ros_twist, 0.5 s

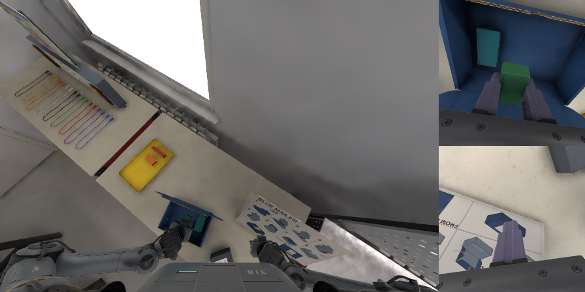R 39 -178 156, 0 0 -100, 0 100 0, 0. L 120 165 124, 23 -9 -97, 36 93 0, 35. Base. Head 0 69. Camera 216 0 966, 36 0 -93, 0 -100 0

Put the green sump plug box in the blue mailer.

right_twist: {linear: {x: 0.000, y: 0.000, z: 0.000}, angular: {x: 0.00, y: 0.00, z: 0.00}}
right_gripper: {position: 0.000}
left_twist: {linear: {x: -0.002, y: -0.001, z: -0.044}, angular: {x: 0.00, y: 0.00, z: 0.00}}
left_gripper: {position: 0.000}
cmd_vel: {linear: {x: 0.000, y: 0.000}, angular: {z: 0.000}}
head: {pan: 0.00, tilt: 0.00}
